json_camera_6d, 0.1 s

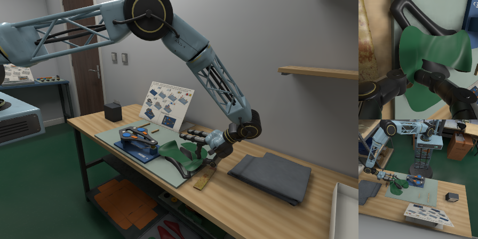R 95 169 826, -54 56 63, -57 -79 21, 0, tips 0 -18 178, 30 124 158, 0 3 173, -30 125 157. Base. Camera 514, 4 -93 -36
{"arm": {"position": [0.095, 0.169, 0.826], "rotation": [-0.616, 0.249, -0.747, -0.572, -0.794, 0.207], "gripper": 0.000, "thumb": [0.000, -0.018, 0.178], "index": [0.030, 0.124, 0.158], "middle": [0.000, 0.003, 0.173], "ring": [-0.030, 0.125, 0.157]}, "base": [0.000, 0.000, 0.000]}

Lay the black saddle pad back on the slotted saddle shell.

{"arm": {"position": [0.095, 0.166, 0.823], "rotation": [-0.616, 0.249, -0.747, -0.572, -0.794, 0.207], "gripper": 0.000, "thumb": [0.000, -0.013, 0.176], "index": [0.030, 0.125, 0.156], "middle": [0.000, -0.006, 0.167], "ring": [-0.030, 0.124, 0.158]}, "base": [0.000, 0.000, 0.000]}
